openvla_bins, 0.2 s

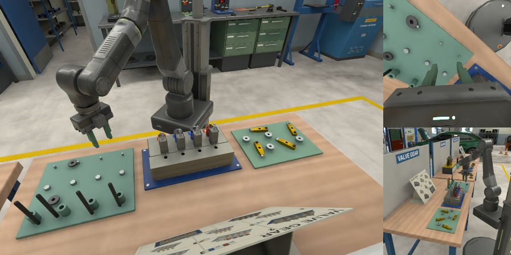R -310 42 668, 2 78 63, 56 -53 63, 43. Base. Camera 561, -1 -78 -63

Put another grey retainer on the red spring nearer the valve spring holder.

87 145 136 129 105 109 100 128 128 128
